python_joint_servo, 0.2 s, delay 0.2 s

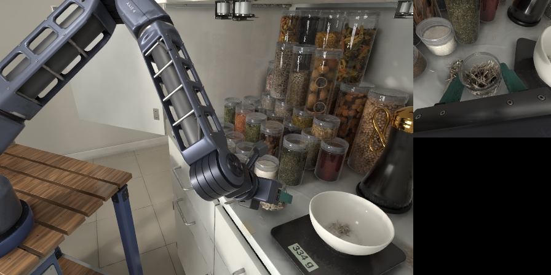R joints 117 -49 118 123 120 70 34, 794 215 43, 44 66 -61, 90 -35 27, 67. Camera 818 -293 453, -33 83 -46, 93 37 0
arm.servo_j([2.034, -0.858, 2.057, 2.147, 2.087, 1.217, 0.595])
arm.gripper.move(0.067)

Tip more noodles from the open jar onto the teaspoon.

arm.servo_j([2.042, -0.901, 2.064, 2.175, 2.250, 1.282, 0.811])
arm.gripper.move(0.061)
